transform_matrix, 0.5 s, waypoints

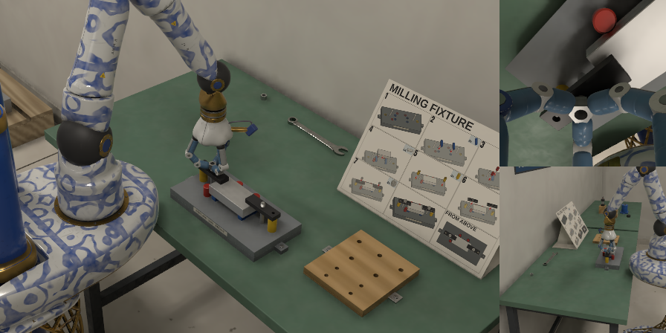R 367 -42 87, 0 1 -100, -95 -31 0, 13, tips 0 -16 132, 12 6 132, -12 7 132. Base. Camera -596 -1168 1196, 56 58 -60, 74 -67 4
matrix: 0.307 -0.952 0.000 0.367 -0.952 -0.307 0.009 -0.042 -0.009 -0.003 -1.000 0.087; gripper: 0.013; thumb: 0.000 -0.016 0.132; index: 0.012 0.006 0.132; middle: -0.012 0.007 0.132
base: 0.000 0.000 0.000

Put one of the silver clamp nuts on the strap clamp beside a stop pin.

matrix: 0.532 -0.846 -0.001 0.368 -0.846 -0.532 0.009 -0.042 -0.008 -0.003 -1.000 0.088; gripper: 0.017; thumb: 0.000 -0.019 0.132; index: 0.014 0.008 0.132; middle: -0.014 0.008 0.132
